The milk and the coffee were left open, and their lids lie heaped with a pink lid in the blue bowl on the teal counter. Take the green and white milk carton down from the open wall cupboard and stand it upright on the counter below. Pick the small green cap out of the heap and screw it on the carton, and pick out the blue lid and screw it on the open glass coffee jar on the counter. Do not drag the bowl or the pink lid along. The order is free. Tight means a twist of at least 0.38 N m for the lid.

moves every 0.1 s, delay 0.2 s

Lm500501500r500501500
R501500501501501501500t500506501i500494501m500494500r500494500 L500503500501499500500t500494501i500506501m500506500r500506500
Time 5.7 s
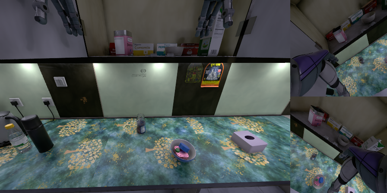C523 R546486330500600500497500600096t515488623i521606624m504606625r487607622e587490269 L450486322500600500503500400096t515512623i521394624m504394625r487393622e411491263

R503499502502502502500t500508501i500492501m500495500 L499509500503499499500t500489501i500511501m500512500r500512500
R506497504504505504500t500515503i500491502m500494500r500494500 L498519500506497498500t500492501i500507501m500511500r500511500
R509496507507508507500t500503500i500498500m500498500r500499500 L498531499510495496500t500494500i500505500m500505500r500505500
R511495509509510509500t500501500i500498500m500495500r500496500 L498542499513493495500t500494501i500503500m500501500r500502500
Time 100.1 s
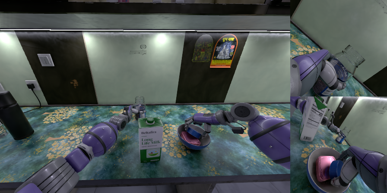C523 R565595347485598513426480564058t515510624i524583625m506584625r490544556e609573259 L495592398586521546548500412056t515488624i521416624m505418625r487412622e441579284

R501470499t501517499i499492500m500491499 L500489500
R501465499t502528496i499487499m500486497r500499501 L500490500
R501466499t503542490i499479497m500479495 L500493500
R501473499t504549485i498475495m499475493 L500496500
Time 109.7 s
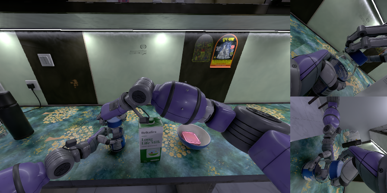C523 R467570337489582556401497485059t515509624i524583625m506584625r490544556e565545297 L470592339595520523523500403055t515487623i521416624m505419625r488412621e389578243

R493500503500554500500t505545488i498477496m499477494
R493500503500555500500t506548486i498476496m499476494e433482497
R494501503501555500500t506547487i498477496m499477494e431466489
R495500505501556499500t506544488i498479496m500478494e427469481
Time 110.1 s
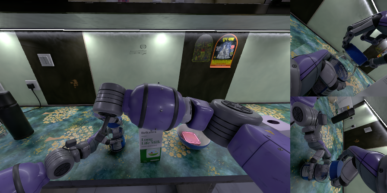C523 R466570337527582550414497551058t514510624i524582625m506583625r490543556e548541298 L470592338595520523523500403055t515487623i521416625m504419625r487412621e389578242

R496499506501550500500t506539491i499481497m500481495r500501499e433483477
R497499503501536500500t505531495i499486499m500485497
R500499502501518500500t502515499i499493500m499493499
R500500500t499500500i499500500m499500500r500499501
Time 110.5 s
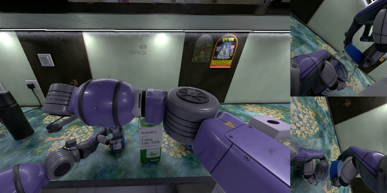C523 R465570338554582518472497596058t513510624i524582625m507583625r490543556e520531292 L470592339595520523523500403055t515487623i521416625m504419625r487412621e389578242

Rt500499500i499501500m499500500
R499500499500500500500t500499500i500501500m500501500
Rt501499500i500502500m500501500
Rt501498500i500503500m500503500
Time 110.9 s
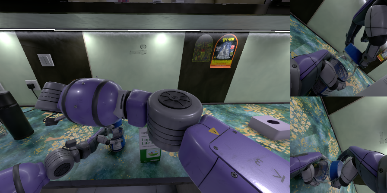C523 R465570338557582510488496599062t513507624i524584625m506585626r490543556e514532289 L470592338595520523523501403055t515487623i521416625m504419625r487412621e389578242

Rt501492500i500509500m500509500r500499504
Rt501494500m500509500r500499505
Rt501497500i500503500m500504500r500499505
Rt501501500m500498500r500499505
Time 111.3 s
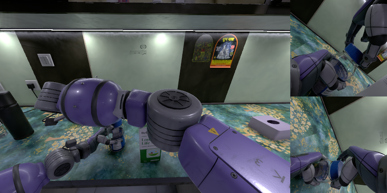C523 R465570338557582510488496599069t514505624i524588626m506589626r490542557e513531289 L470592339595520523523500403055t515487623i521416625m504419625r487412621e389578242

Rr500499504
hold
Rr500500502
hold
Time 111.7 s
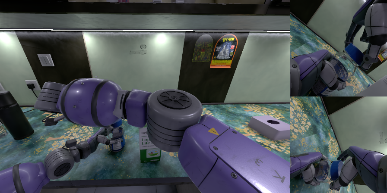C523 R465570338557582510488496599075t515502624i524591626m506592626r490540565e513531289 L470592339595520523523500403055t516488623i521416625m504419625r487412621e389578242

R501499500499494504500
R502497500498484511500e539492516
R506496500493471519500
R508496499487459526500e588506522
R509496500481452528500e587522515
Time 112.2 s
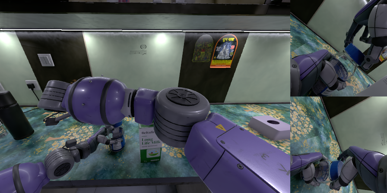C523 R465570338550585514478496598075t515502624i524591626m506592626r490540566e520530292 L470592339595520523523500403055t516488623i521416625m504419625r487412621e389578242

R508496502477451526500e565530506
R506497504480451518500
R503498504489450509500
R501500503496448504500
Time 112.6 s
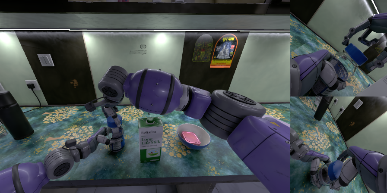C523 R466569337508599509425500566075t515502624i524591626m506592626r490540566e551537298 L470592338595520523523500403055t516488623i521416625m504419625r487412621e389578242

R499500501499448501500
R499501500499454501500
R499500500500464500500e461484497
R500500501501477500500
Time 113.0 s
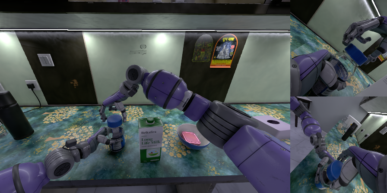C523 R467568338498600500400498501075t515502624i524591626m506592626r490540566e547543298 L470592339595520523523500403055t516488623i521416625m504419625r487412621e389578242

R500499501501489500500
Lt502455487i500524498m500516495r501509500
hold
hold
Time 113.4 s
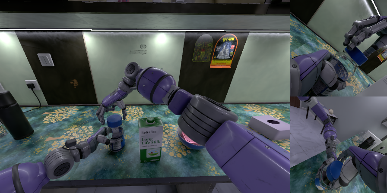C523 R466568338497600499407497464075t515502624i524591626m506592626r490540566e536538297 L470591338595520523523500403055t516488623i521416625m504419625r487412621e389578242

hold
R501500501t500503500i500498500m500498500e503494500
Rt500508500i500493500m500492500e502495500
Rt500512500i500489500m500488500
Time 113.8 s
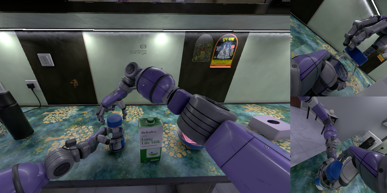C523 R466568338497600499407497464074t515502624i524591626m506592626r490540566e535538297 L470591338595520523523500403055t515488623i521416625m504419625r488412621e389578242

Rt500506500i500494500m500493500
Rt501510500m500498499r500500499
Rt502528496i499490499m500491497r500500497
Rt504544489i498481498m500482495
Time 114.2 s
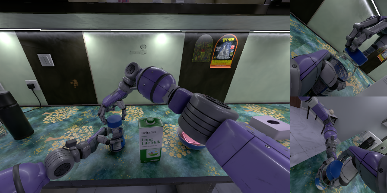C523 R467568338497600499407497465061t515508624i524584626m506583626r490540566e536537297 L470592339595520523523500403055t515488623i521416625m504419625r488412621e389578242

Rt504545487i498479497m500480494r500500497
R499500500500502500500t504547485i498474495m500475493r500500497
R499500500500511500500
R500500500500522500500r500500497
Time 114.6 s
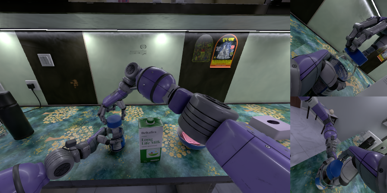C523 R467568338498600499406497465057t515512624i524584626m506584625r490540563e536537297 L470592339595520523523500403055t515488623i521416625m504419625r488412621e389578242

R501501500500536500500t505542488i498478497m499479495r500501497
R500501500500547501500t505536492i498482498m499483497e546498501
R500501499500553501500t504528495i498486499m499486498r500501497
R500501499500553501500t504521497i498489499m499490498
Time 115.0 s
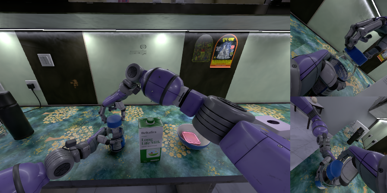C523 R467569338498600500400498501057t513511624i525583625m507583625r490541559e546539298 L470592339595520523523500403055t515487623i521416625m504419625r488412621e389578242

R499501499500552501500t503517498i498491500m500491499r500501498
R499501499500552501500t503519497i498490499m500490498
R498501500500553501500t504530495i498485498m500486497e480480499
R498501500500554500500t505543488i498478496m499479494
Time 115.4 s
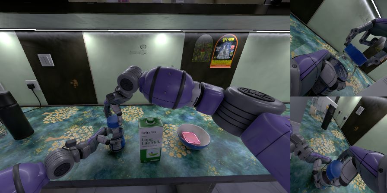C523 R467569338499600502421498561058t514510624i524584625m506583625r490542556e557533298 L470592339595520523523500403055t515488623i521416625m504419625r488412621e389578243

R498500500500556500500t506548486i498476496m499476494e457483496
R499500501501555500500t507548485i498476496r500501500
R500500501501546500500
R500500500501535499500t511545487i498479496m500479494
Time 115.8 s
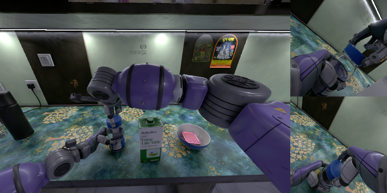C523 R466569338499600502494498600057t511511624i524582625m506582625r490543556e545525297 L470592339595520523523500403055t514487623i521416625m505419625r488412621e389578242

R501500500500522499500t515538491i497483497m499482495
Rt518530495i497488499m499485497r500500499 L499501501
Rt521522498i497492499m498489498
Rt518516500i497495500m498492499
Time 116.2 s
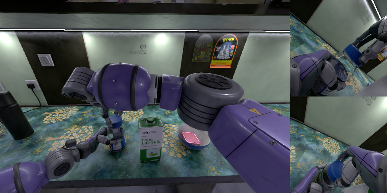C523 R466569338501600502534497594056t504511623i525581625m507583626r490543556e531525295 L471592338596520522522500402055t514487623i521416625m505419625r488412621e388576243

Rt513511500i497496500m498494499 Lt505455487m500517495r499508500
R499500501t503505500i499498500m500498500
Rt497501500i501499500m501501500
Rt497500500i501500500m501502500
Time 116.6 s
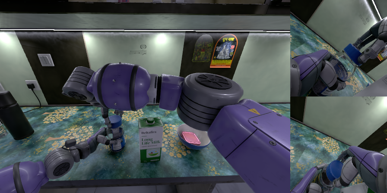C523 R467569338501600502534497594058t509510624i524583626m506583626r490543555e531525294 L470592338596520521522500402055t515487623i521416625m505419625r488412621e388576243

Rt499499500i501501500m501502500
R499500499500501500500t500499500i500502500m501503500
Rt501496499i500504500m500505500r500500501
R500500500t505491500i499510500m500509500r500499505
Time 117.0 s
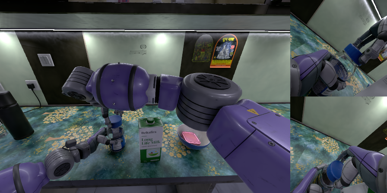C523 R466569338501600503536497593062t506508624i525584626m507585626r490543555e530525294 L470592338595520522523500403055t515487623i521416625m505419625r487412621e389577243

Rt506489500i499514499m499512499r500497506
Rt506493501i499509500m499508500r500497507
Rt504497501i499501500m499502500r500498506
Rt503500501m500498500
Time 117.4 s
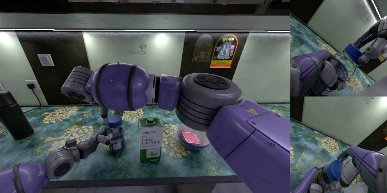C523 R466569338501600503536497593083t511499624i524596625m507596625r490541560e530525294 L470592339595520523523500403055t515487623i521416625m505419625r487412621e389578242

Rt502501500
R500498500r500500501
R500494500
R500486500e499489497
R500479500
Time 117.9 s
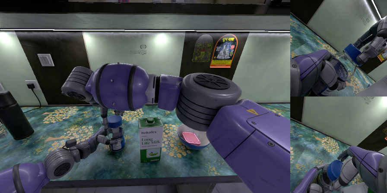C523 R466568338501600503536497593082t514498624i524595626m506596625r490540565e530525294 L470592339595520523523500403055t516487623i521416625m505419625r487412621e389578242

R502471500
R505467499500499500500e504475493
R521470495499495500500e526474497
R539479490498491500500e550482502
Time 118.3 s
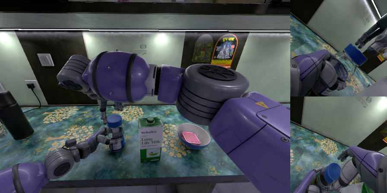C523 R466560338501600503536497593082t515498624i524595626m506596625r490540566e530519293 L470592339595520523523500403055t516487623i521416625m505419625r487412621e389578242

R554484488498489501500e566489503
R556487488498488501500
R556487487498487500500
R556488486497487500500
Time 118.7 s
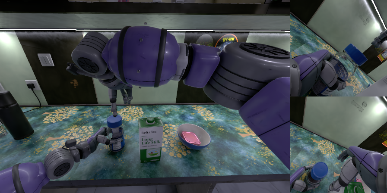C523 R477551335501600502528498596082t515498624i524595626m506596625r490540566e547511293 L470592339595520523523500403055t516487623i521416625m505419625r487412621e389578242

R557489486498487500500e563504484
R557490485498487500500e561504478
R556490485499486500500 L500499500
R556491484500485500500 L500498500
